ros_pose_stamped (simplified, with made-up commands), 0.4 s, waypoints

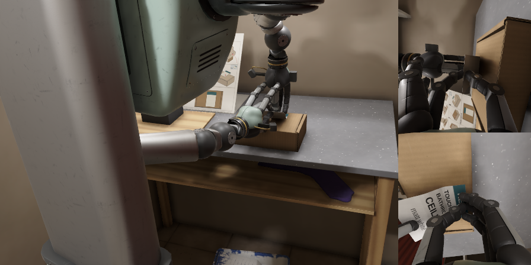R 649 27 83, 4 2 -100, 98 19 5, 0, tips 0 -5 143, 23 -1 144, 0 8 146, -23 -1 144. L 563 15 112, 99 -12 -9, -9 -1 -100, 0, tips 0 9 145, 23 -82 144, 0 -4 147, -23 -79 145. Base. Camera -403 -446 594, 71 54 -45, 56 -82 -9
right_pose: {position: {x: 0.6494, y: 0.0269, z: 0.0827}, orientation: {x: 0.637, y: 0.771, z: 0.021, w: 0.010}}
right_gripper: {position: 0.0000}
right_thumb: {thumb_x: 0.0000, thumb_y: -0.0051, thumb_z: 0.1432}
right_index: {index_x: 0.0230, index_y: -0.0013, index_z: 0.1444}
right_middle: {middle_x: 0.0000, middle_y: 0.0076, middle_z: 0.1464}
right_ring: {ring_x: -0.0230, ring_y: -0.0007, ring_z: 0.1442}
left_pose: {position: {x: 0.5634, y: 0.0149, z: 0.1117}, orientation: {x: -0.496, y: 0.545, z: -0.510, w: 0.442}}
left_gripper: {position: 0.0000}
left_thumb: {thumb_x: 0.0000, thumb_y: 0.0093, thumb_z: 0.1446}
left_index: {index_x: 0.0230, index_y: -0.0823, index_z: 0.1435}
left_middle: {middle_x: 0.0000, middle_y: -0.0041, middle_z: 0.1471}
left_ring: {ring_x: -0.0230, ring_y: -0.0786, ring_z: 0.1447}
base: {forward: 0.0000, left: 0.0000, turn_left: 0.000}

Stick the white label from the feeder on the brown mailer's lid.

right_pose: {position: {x: 0.6486, y: 0.0265, z: 0.0794}, orientation: {x: 0.637, y: 0.771, z: 0.021, w: 0.010}}
right_gripper: {position: 0.0003}
right_thumb: {thumb_x: 0.0000, thumb_y: 0.0019, thumb_z: 0.1400}
right_index: {index_x: 0.0230, index_y: -0.0015, index_z: 0.1441}
right_middle: {middle_x: 0.0000, middle_y: 0.0023, middle_z: 0.1446}
right_ring: {ring_x: -0.0230, ring_y: -0.0011, ring_z: 0.1440}
left_pose: {position: {x: 0.5634, y: 0.0151, z: 0.1142}, orientation: {x: -0.496, y: 0.546, z: -0.510, w: 0.442}}
left_thumb: {thumb_x: 0.0000, thumb_y: 0.0103, thumb_z: 0.1446}
left_index: {index_x: 0.0230, index_y: -0.0820, index_z: 0.1437}
left_middle: {middle_x: 0.0000, middle_y: -0.0051, middle_z: 0.1471}
left_ring: {ring_x: -0.0230, ring_y: -0.0790, ring_z: 0.1448}
base: {forward: 0.0000, left: 0.0001, turn_left: 0.000}
